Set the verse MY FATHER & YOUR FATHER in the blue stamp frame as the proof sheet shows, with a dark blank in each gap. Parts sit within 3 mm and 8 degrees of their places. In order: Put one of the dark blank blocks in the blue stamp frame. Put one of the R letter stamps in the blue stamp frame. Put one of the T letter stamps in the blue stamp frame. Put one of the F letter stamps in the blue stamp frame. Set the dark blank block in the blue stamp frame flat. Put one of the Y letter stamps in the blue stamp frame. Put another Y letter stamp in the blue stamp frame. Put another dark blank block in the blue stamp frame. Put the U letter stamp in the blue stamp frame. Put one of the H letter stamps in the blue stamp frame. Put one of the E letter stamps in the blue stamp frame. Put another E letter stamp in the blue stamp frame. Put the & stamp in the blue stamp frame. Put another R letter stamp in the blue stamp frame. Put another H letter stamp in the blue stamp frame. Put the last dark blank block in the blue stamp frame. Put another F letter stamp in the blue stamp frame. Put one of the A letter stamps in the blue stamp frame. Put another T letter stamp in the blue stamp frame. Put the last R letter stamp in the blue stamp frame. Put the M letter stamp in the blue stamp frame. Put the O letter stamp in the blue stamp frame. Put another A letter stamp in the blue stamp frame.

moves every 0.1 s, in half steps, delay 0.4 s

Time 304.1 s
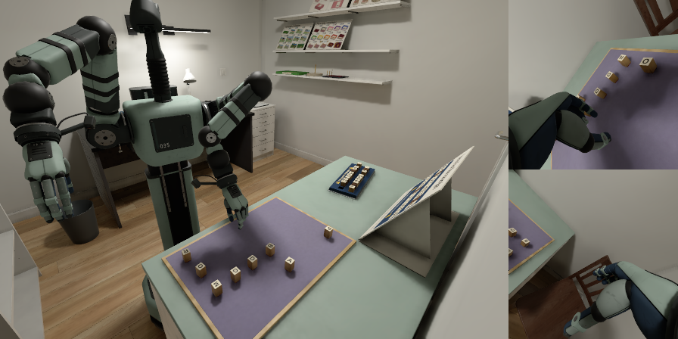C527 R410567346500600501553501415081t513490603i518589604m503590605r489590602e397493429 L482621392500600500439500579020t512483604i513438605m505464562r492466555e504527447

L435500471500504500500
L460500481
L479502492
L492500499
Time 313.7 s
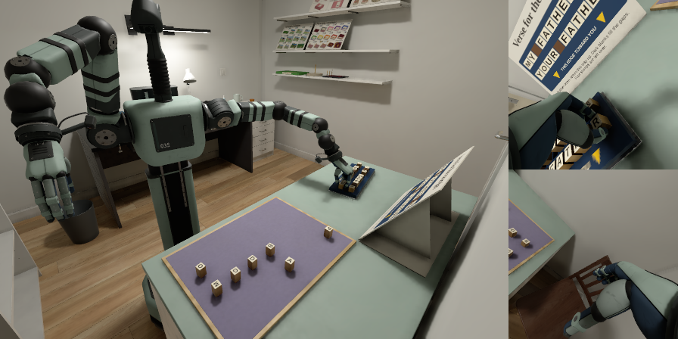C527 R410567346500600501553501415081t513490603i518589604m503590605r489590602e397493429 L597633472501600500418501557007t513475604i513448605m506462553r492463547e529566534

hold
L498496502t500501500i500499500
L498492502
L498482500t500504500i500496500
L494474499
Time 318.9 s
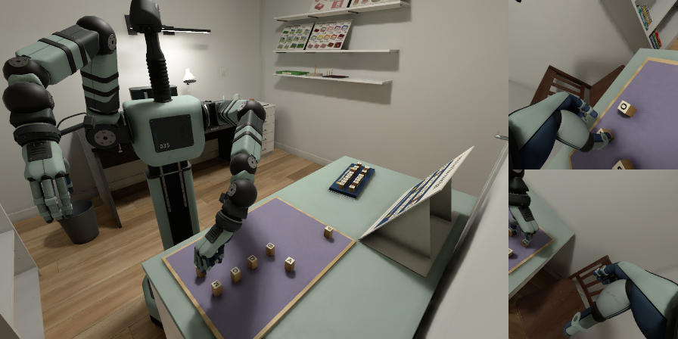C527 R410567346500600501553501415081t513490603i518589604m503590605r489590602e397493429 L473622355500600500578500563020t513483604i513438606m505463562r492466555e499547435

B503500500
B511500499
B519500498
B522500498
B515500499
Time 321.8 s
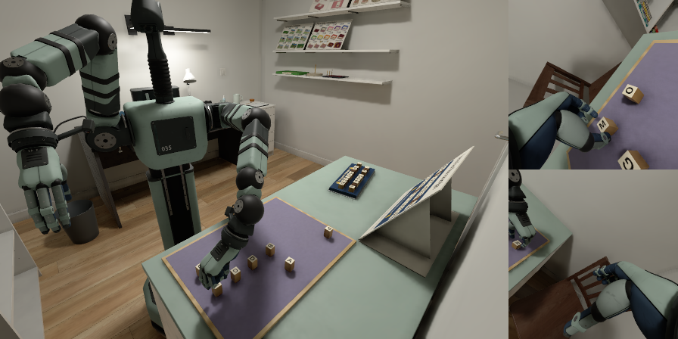C527 R414567339500600501552501415081t513490603i518589604m503590605r489590602e401493423 L476630348500600501579500562019t513482604i513439606m505463562r492466555e502552427

L500500504t500497500i500504500
Lt500496500i500501500
Lt500495499i501506498m500500499r500500499
L500496502t501489497i502512496m500500497r500500497
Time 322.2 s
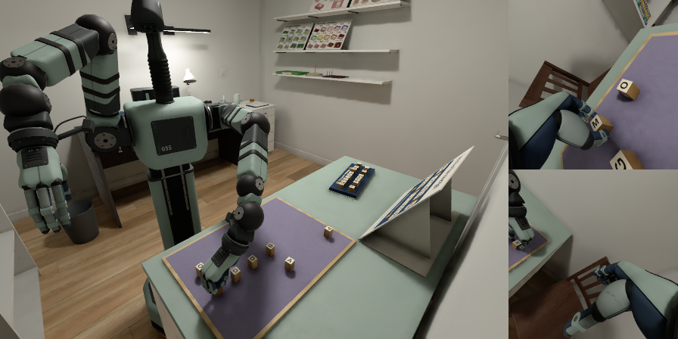C527 R414567339500600501552501415081t513490603i518589604m503590605r489590602e401493423 L476633348500600501579500562012t513478604i513444605m506463562r492467555e502555427

L500488502t501485495i502517494
L500474504t501485495m500500497r500500497
L507460511500498500500t501484495m500500497
L516450520500494500500r500500498
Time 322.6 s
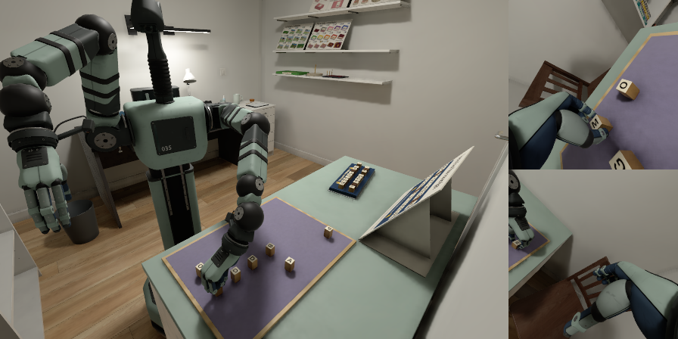C527 R414567339500600501552501415081t513490603i518589604m503590605r489590602e401493423 L476633349500600501579500562008t513476604i513446605m506463563r492466556e502555427

L538452540500486500500m500500497r500500498
L557464563500480500500
L579478583500474500500m500500497r500500498
L592490595500468500500e586472592
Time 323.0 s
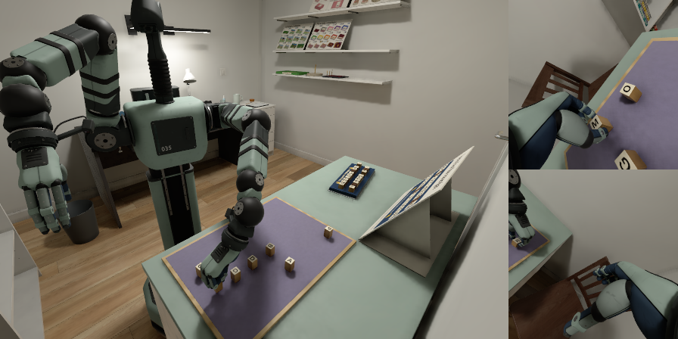C527 R414567339500600501552501415081t513490603i518589604m503590605r489590602e401493423 L477629349500600501578500562007t513475604i513448605m506463559r492466552e503551428

L597496602500466500500e581480602
L593500601500466500500m500499498r500499498e567486600
L593500601500466500500
L592498597500468500500
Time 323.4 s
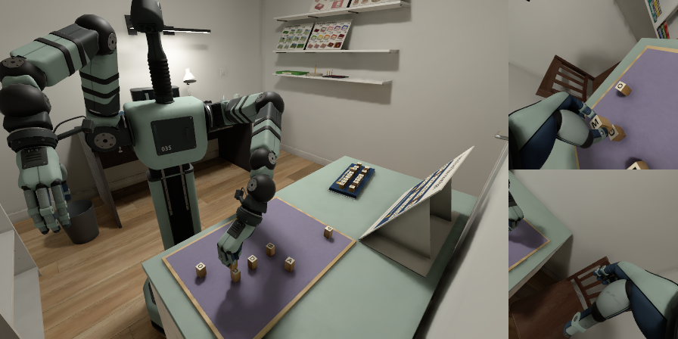C527 R414567339500600501552501415081t513490603i518589604m503590605r489590602e401493423 L488621360500600501569499572007t513475604i513448605m506463555r492466550e515540440

L594498597502466500500
L593500599502466500500i503516495r500499500
L593500599500466500500e525516614
L592500597500466500500e517524613
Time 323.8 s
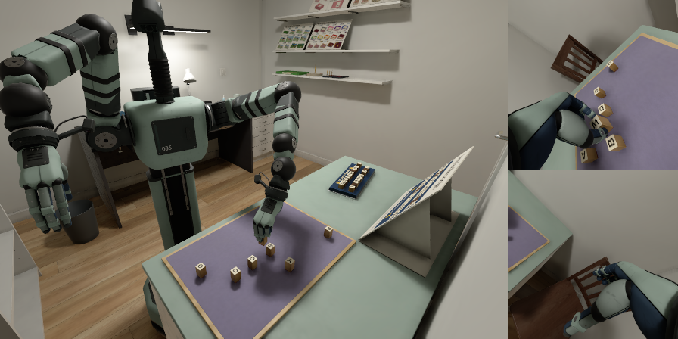C527 R414567339500600501552501415081t513490603i518589604m503590605r489590602e401493423 L509621381500600500549500587008t513475604i513448605m506462553r492465548e531536462

L593498599500466500500e508530610
L594498597502466498500t502486496i502514495e500534605
L593498599502466498500t502487496i501512495
L593498599502466500500t502488497i501511496
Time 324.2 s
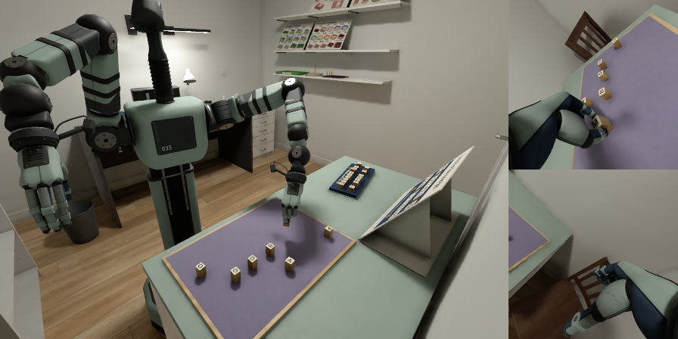C527 R414567339500600501552501415081t513490603i518589604m503590605r489590602e401493422 L529621402500600500525500597008t513475604i513448605m506462553r492465547e538537486

L592498597500466500500t502489497
L594498595500466498500t502486495i502514495
L592498595502466498500t502484495i502515495e482594552
L592498599502466500500e482566536
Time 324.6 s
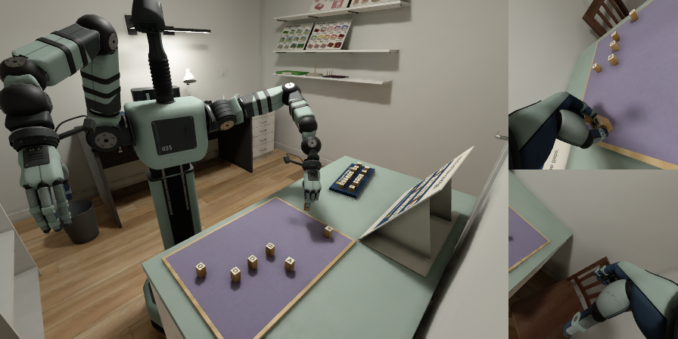C527 R414567339500600501552501415081t513490603i518589604m503590605r489590602e401493422 L549621423500600500500500600008t513475604i514448605m506462553r492464547e538545510

L595498603502464500500
L595496601502466498500i503516494
L597494600502466498500
L595496599502464498500
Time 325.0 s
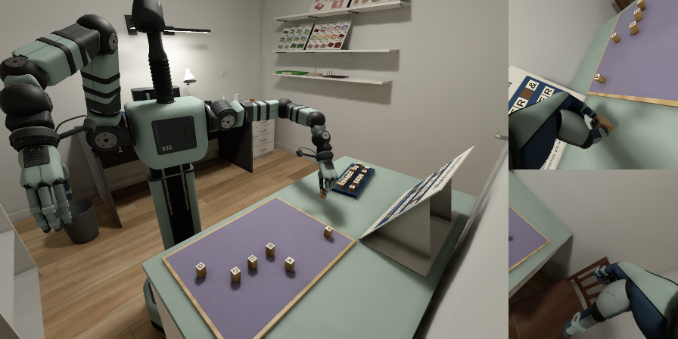C527 R414567339500600501552501415081t513490603i518589604m503590605r489590602e401493422 L569621442500600499476501597008t513475604i513448605m506462553r492464547e534564526

L596496597502464498500t502485495i502515494
L596496597502464498500
L590494591500468498500
L585494586500470498500
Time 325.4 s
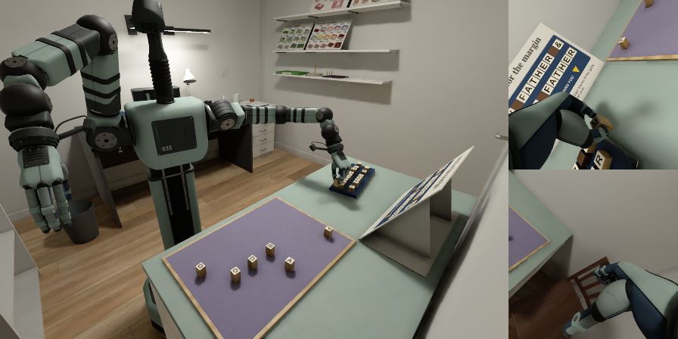C527 R414567339500600501552501415081t513490603i518589604m503590605r489590602e401493422 L589621464499600500453500588007t513475604i513448605m506462553r492464547e531571530

L569492570502474498500
L552492554502480498500
L530494534500488498500
L516496518500494498500
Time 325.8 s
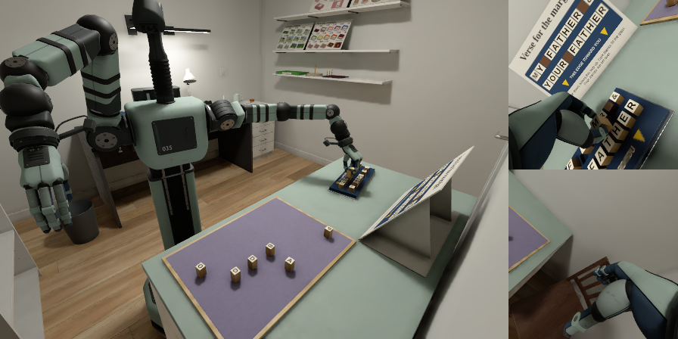C527 R414567339500600501552501415081t513490603i518589604m503590605r489590602e401493422 L609622484499600500432500574007t514475604i513448605m506462553r492464547e533565527

L505496507
L500496502500498498500
hold
Lt501484495i503516495
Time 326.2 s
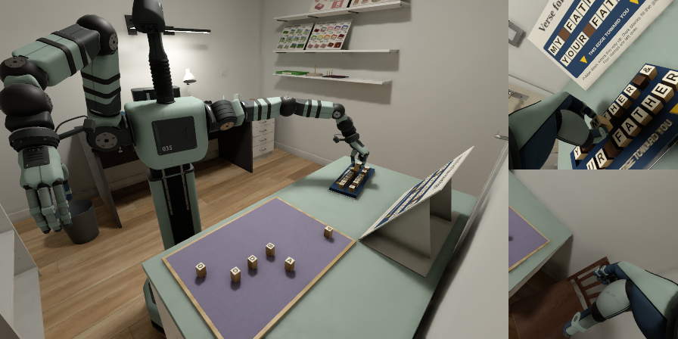C527 R414567339500600501552501415081t513490603i518589604m503590605r489590602e401493422 L621621496499600500423499563007t514475604i513448605m506462553r492464547e537558519

hold
hold
L494496501
L492496501t501487496i501514495
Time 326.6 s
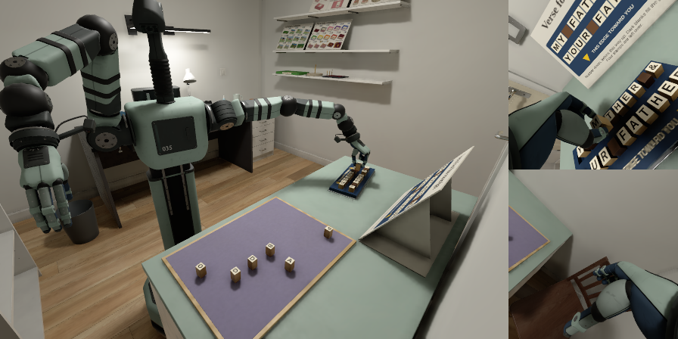C527 R414567339500600501552501415081t513490603i518589604m503590605r489590602e401493422 L622621496500600500422500562007t514475604i513448605m506462553r492464547e537558519

Lt501488496i501513495
Lt501489497i501512496
Li502511496
L496498500t501486496i502513496
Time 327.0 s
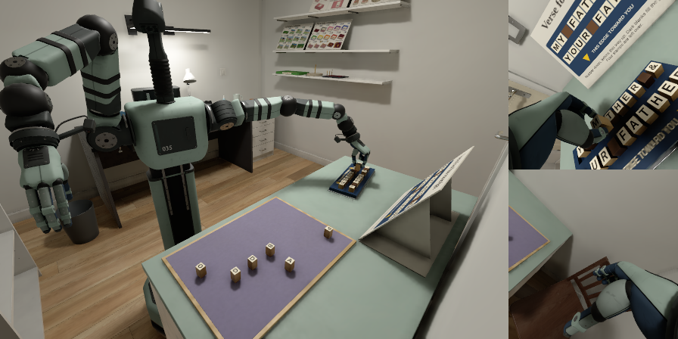C527 R414567339500600501552501415081t513490603i518589604m503590605r489590602e401493422 L622621496500600500422500562007t513475604i514448606m506462553r492464547e537558519

B500503500
Lt501485495i502514495 B498512500
Lt501487496i502514495 B495525500
Li502513495 B493537500
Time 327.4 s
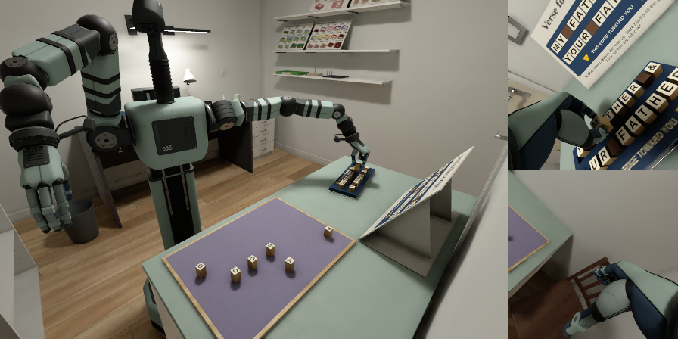C527 R414567339500600501552501415081t513490603i518589604m503590605r489590602e401493422 L621621496500600500422500562008t513476604i513448605m506462553r492464547e537558520

Li502512496 B492545500
B492548500
Lt501486495i503515495 B492545500
Lt501485495 B494536500
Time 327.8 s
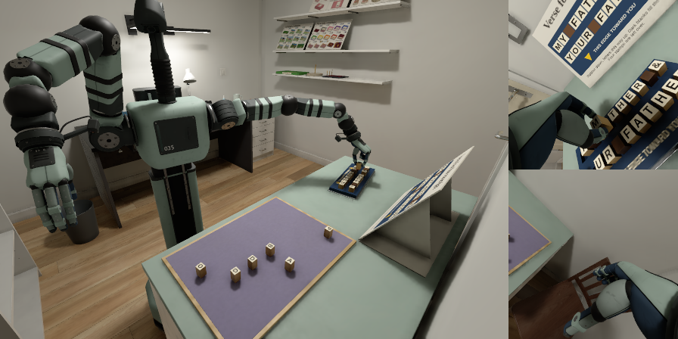C527 R416568341500600502552501415081t513490603i518589604m503590605r489590602e404493426 L624620498500600500422500562008t513475604i513448605m506462553r492464547e540558523

B496523500
Lt501485495i502516494 B499509500
hold
hold
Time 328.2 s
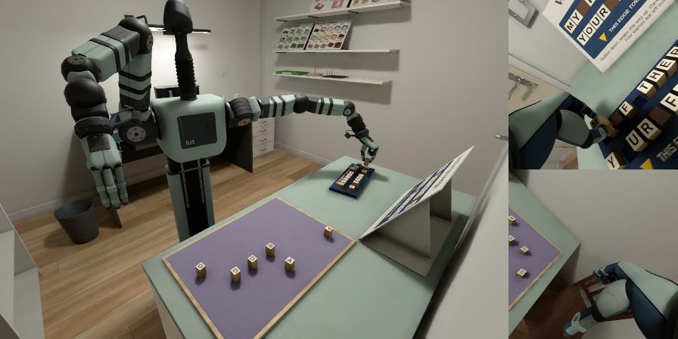C527 R431567355500600501552501415081t513490603i518589604m503590605r489590602e419493438 L638622511500600500422500562008t513475604i513448605m506462553r492464547e555558535

hold
hold
hold
hold
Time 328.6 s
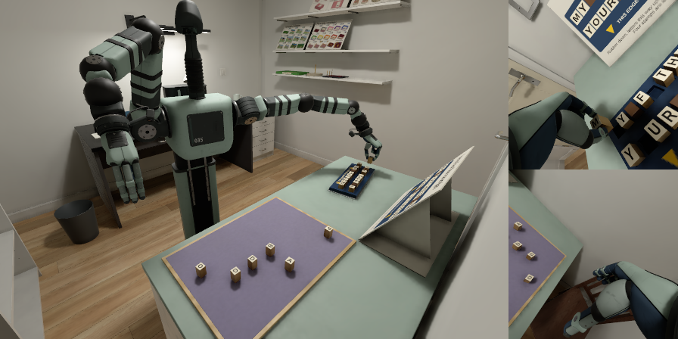C527 R437567359500600501552501415081t513490603i518589604m503590605r489590602e423493441 L645621516500600500422500562007t513475604i514448605m506462553r492464547e560558540

hold
Lt502484495
hold
hold
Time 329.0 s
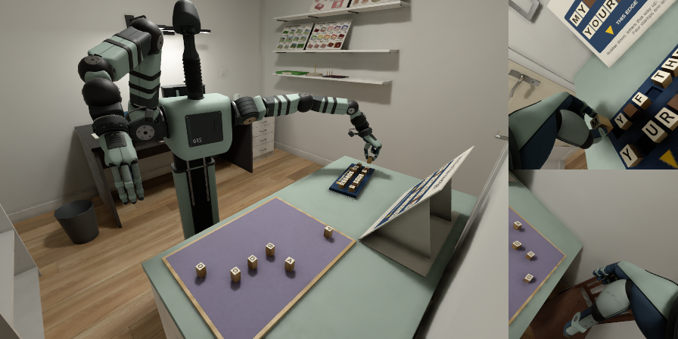C527 R437567359500600501552501415081t513490603i518589604m503590605r489590602e423493442 L644621516500600500422500562007t513475604i514448605m506462553r492464547e560558539

L496502504
L496506504500498500500t503485495
L496516504
L496526502500496500500
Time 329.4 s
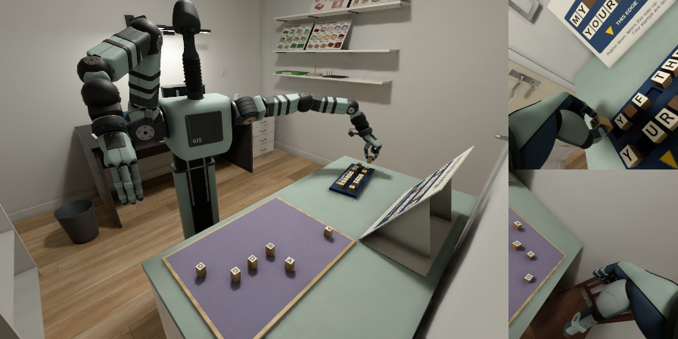C527 R437567359500600501552501415081t513490603i518589604m503590605r489590602e423493442 L644621516500600500422500562007t513475604i514448605m506462553r492464547e560558539

L496526502
L496516502
L496506502
hold
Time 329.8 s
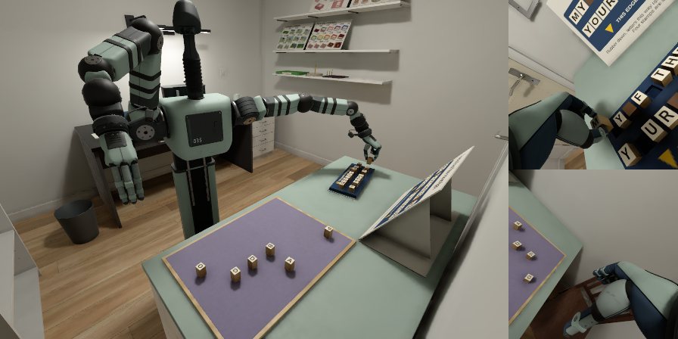C527 R437567359500600501552501415081t513490603i518589604m503590605r489590602e423493442 L644623516500600500421500561007t514475604i514448605m506462553r492464547e560559540

hold
hold
hold
hold
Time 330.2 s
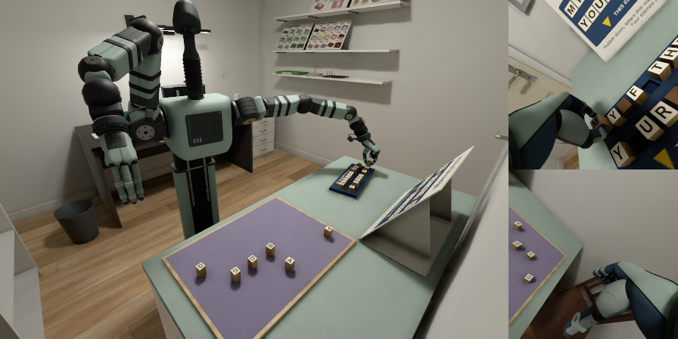C527 R437567359500600501552501415081t513490603i518589604m503590605r489590602e423493442 L644628517500600500420500560007t514475604i514448605m506462553r492464547e559560540

hold
L496500502502498496500
L496502502505498494500
L496504502507500495500
L496506502504500496500
L496508502
L496508502
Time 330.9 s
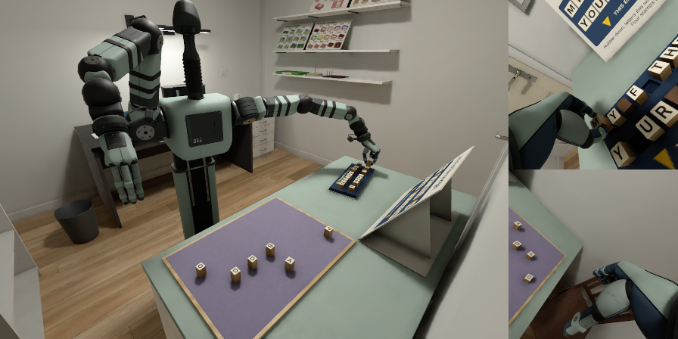C527 R437567359500600501552501415081t513490603i518589604m503590605r489590602e423493442 L644628517500600501420500560007t514475604i514448605m506462553r492464547e559560541

L496508500
L496508500
L496508502
L496508502
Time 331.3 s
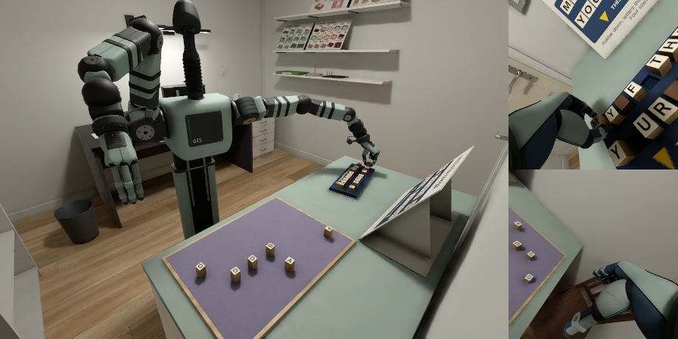C527 R437567359500600501552501415081t513490603i518589604m503590605r489590602e423493442 L644630517503600503420500560007t514475604i514448605m506462553r492464547e559561542

L496506502
hold
hold
hold
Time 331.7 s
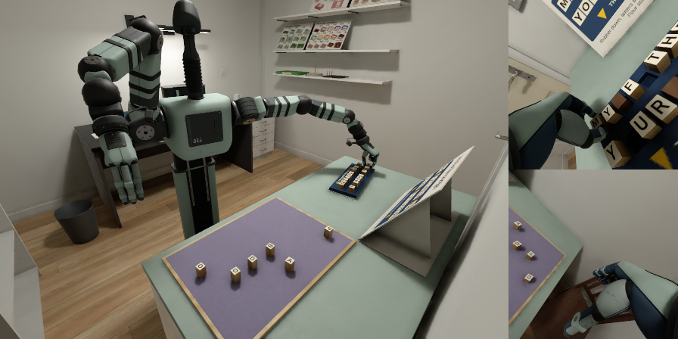C527 R437567359500600501552501415081t513490603i518589604m503590605r489590602e423493442 L644632517503600504420500560007t514475604i514448605m506462553r492464547e559562542

L496498502t501492498i500508497
Lt501500500i500501500
L496500502t500501500i500499500
L496498502
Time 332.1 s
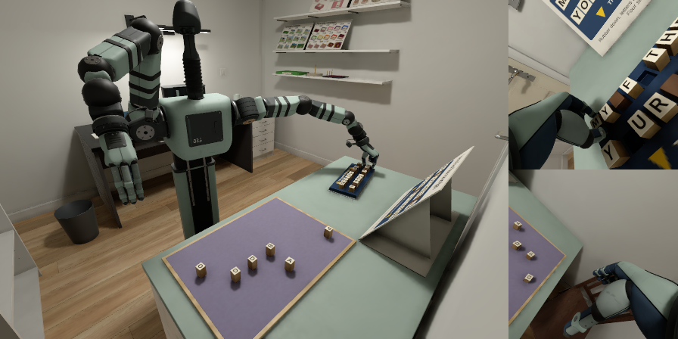C527 R437567359500600501552501415081t513490603i518589604m503590605r489590602e423493442 L644633517503600503420500560007t514475604i514448605m506462553r492464547e559562541

L496496502t500501500i501500500
L496490500t500501500i500499500
L496482500t500504500i500496500
L496472500
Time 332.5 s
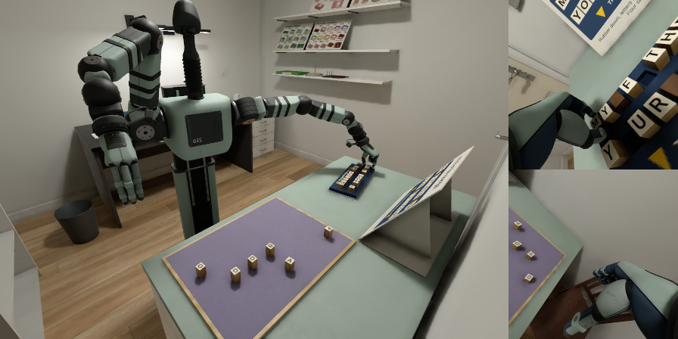C527 R437567359500600501552501415081t513490603i518589604m503590605r489590602e423493442 L644633517503600503420500560010t514476604i514446606m506462553r492464547e559562541

L489458493500502500500m500501503r500501502
L474450481500506500500t499501500i499499500m500501506r500501504
L450456460500512500500t499503500i499496500m500502506r500502505
L426466441500518500500m499500505r500501505
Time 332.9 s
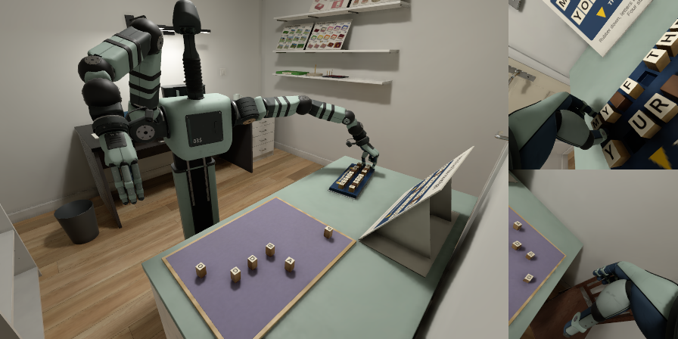C527 R437567359500600501552501415081t513490603i518589604m503590605r489590602e423493442 L644632517503600503420500560012t514478604i514444606m506462553r492464547e559562542

L410478427500524500500m499500504r500500504
L397488418502526500500
L391494413502528502500m500500502
L391498411500528502500r500500501
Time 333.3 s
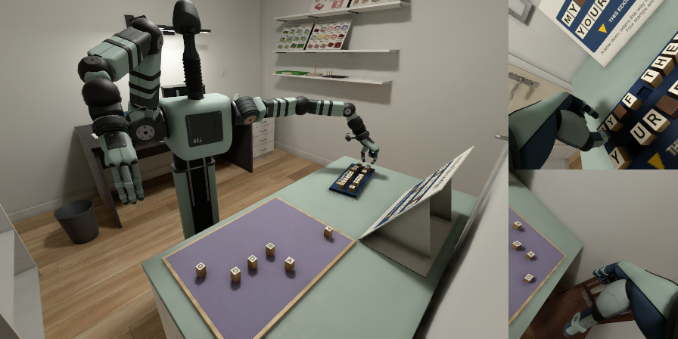C527 R437567359500600501552501415081t513490603i518589604m503590605r489590602e423493442 L640624512503600503422501563016t513481604i513441606m506463558r492466551e556564546

L393500411500528502500
L393500411500528502500
L393500411500528504500
L393500411500526504500
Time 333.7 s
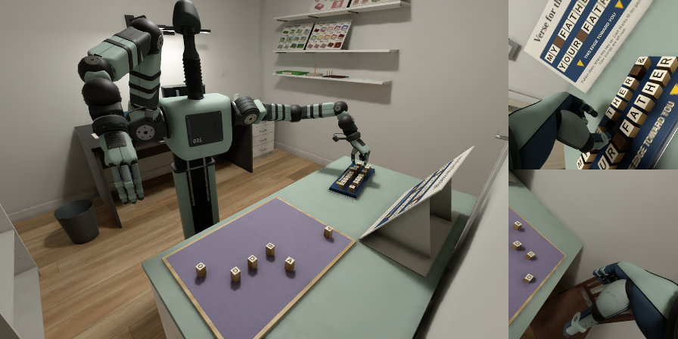C527 R437567359500600501552501415081t513490603i518589604m503590605r489590602e423493442 L620621496504600504435500576020t513483604i513437606m505464562r492466555e551575553

L391500409500528502500
L393498411498528502500
L391498411498528502500
L393498411500526502500
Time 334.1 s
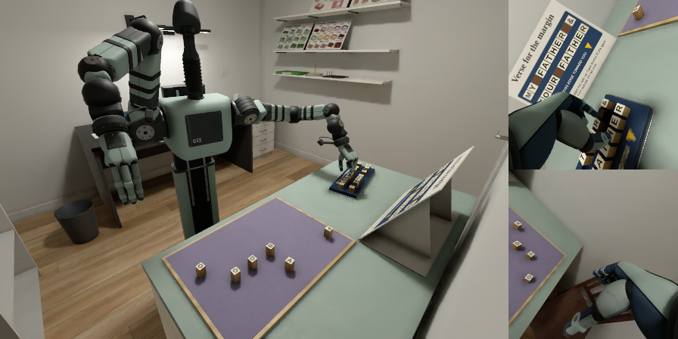C527 R437567359500600501552501415081t513490603i518589604m503590605r489590602e423493442 L598621477505600503451499587020t513483604i513437606m505464562r492466555e551576553

L393500411500526502500
L395500412500526502500
L395500412500528504500
L393498410500528504500
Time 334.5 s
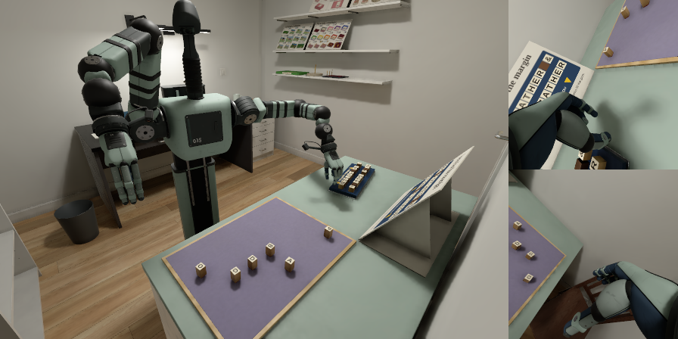C527 R437567359500600501552501415081t513490603i518589604m503590605r489590602e424493442 L576621458505600502469499595020t513483604i513437606m505464562r492466555e556565546

L393498410498528502500
L393500410498528502500
L393500411500526502500e476478373
L393498411500526502500
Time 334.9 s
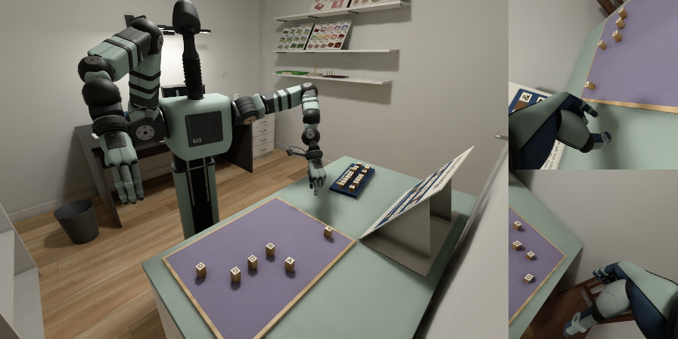C527 R437567359500600501552501415081t513490603i518589604m503590605r489590602e424493442 L554621439504600503489498599020t513483604i513437606m505464562r492466555e561544526

L395498412498528502500
L395498412498528502500
L393498411500528502500
L395498412500526502500e439514401
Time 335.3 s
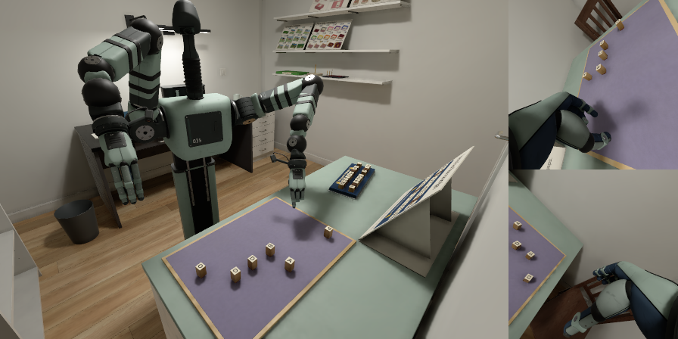C527 R437567359500600501552501415081t513490603i518589604m503590605r489590602e424493442 L532621420503600502509498600020t513483604i513437606m505464562r492466555e558535498

L397498412498526502500
L397498414498526502500
L395498414498528502500
L397498414498528502500
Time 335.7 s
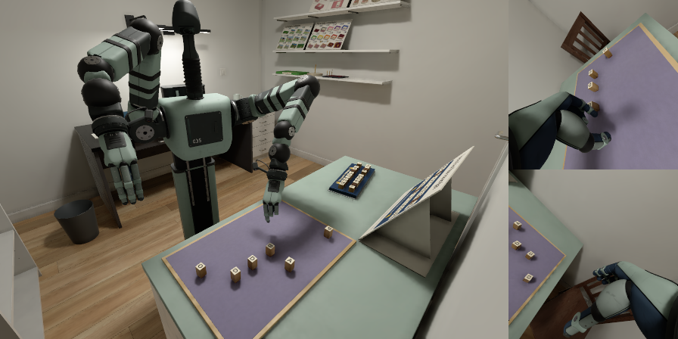C527 R437567359500600501552501415081t513490603i518589604m503590605r489590602e424493443 L510621401502600501529498596020t513483604i513437606m505464562r492466555e547533474

L404498419500524502500
L412498426500522500500
L426498439498518500500
L447498456498514502500
